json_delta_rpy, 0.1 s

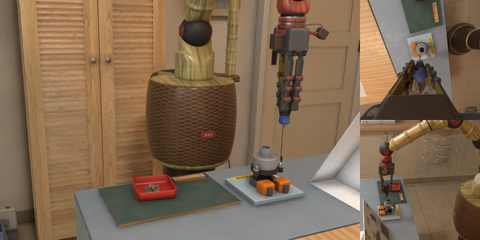R 691 -4 245, 0 0 -100, -99 11 0, 31. Base. Camera 1520 -568 445, -91 32 -26, 32 95 2

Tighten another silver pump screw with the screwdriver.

{"arm": {"position": {"x": 0.7, "y": -0.4, "z": 0.2}, "rotation": {"roll": 0.3, "pitch": 0.1, "yaw": 13.0}, "grip": 0.16}}
